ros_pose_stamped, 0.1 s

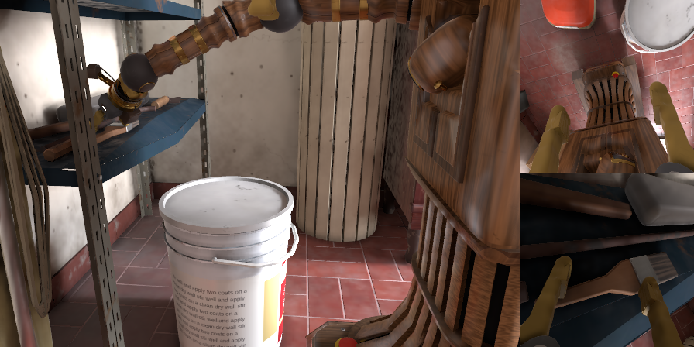R 753 -352 537, 63 -48 -61, -50 -85 15, 86. L 359 -64 767, 0 0 -100, 0 -100 0, 100. Camera 307 524 729, 10 -94 -32, -99 -10 0
right_pose: {position: {x: 0.7533, y: -0.3520, z: 0.5374}, orientation: {x: 0.875, y: -0.202, z: 0.402, w: 0.181}}
right_gripper: {position: 0.0855}
left_pose: {position: {x: 0.3594, y: -0.0635, z: 0.7669}, orientation: {x: -1.000, y: 0.000, z: 0.001, w: 0.001}}
left_gripper: {position: 0.1000}

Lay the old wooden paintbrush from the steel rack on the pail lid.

right_pose: {position: {x: 0.7223, y: -0.3510, z: 0.5346}, orientation: {x: 0.885, y: -0.259, z: 0.353, w: 0.159}}
left_pose: {position: {x: 0.3592, y: -0.0636, z: 0.7669}, orientation: {x: -1.000, y: 0.000, z: 0.000, w: 0.001}}
